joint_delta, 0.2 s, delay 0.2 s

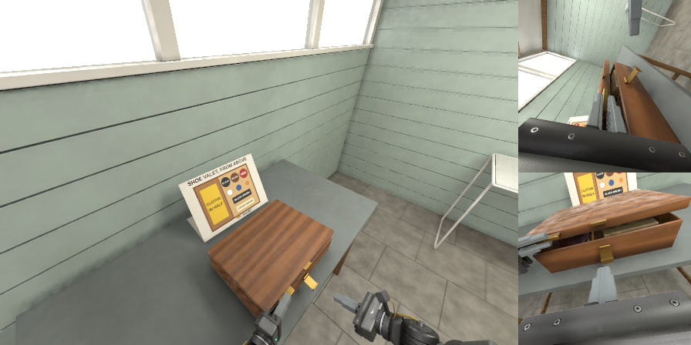R joints 43 59 -118 104 38 -1 51, 421 -259 106, 64 64 -42, 71 -70 0, 0. L joints 10 10 -84 86 48 0 -69, 408 -86 132, 82 -57 -1, -6 -6 -100, 8. Torso joints 901. Base. Head 0 35. Camera 137 0 813, 82 0 -58, 0 -100 0

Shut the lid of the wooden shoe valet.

R500499500499500501501501 L507497489488511503512499 B500500500
